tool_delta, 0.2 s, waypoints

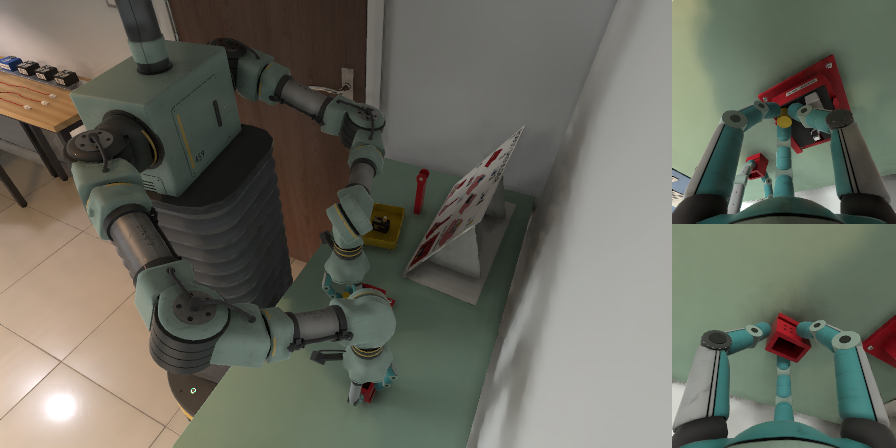R 35 824 398, 0 100 0, 47 0 88, 35, tips 0 -26 146, 22 12 147, -22 12 147. L -1 792 594, -5 100 -2, 46 4 89, 13, tips 0 14 145, 12 -6 147, -13 -8 146. Base. Camera 860, -2 69 73, 100 3 0

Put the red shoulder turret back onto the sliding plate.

R499500501500500500495t500504501i499500500m501500500 L501501486500500500508t500505500i502497500m497498500 B500500500
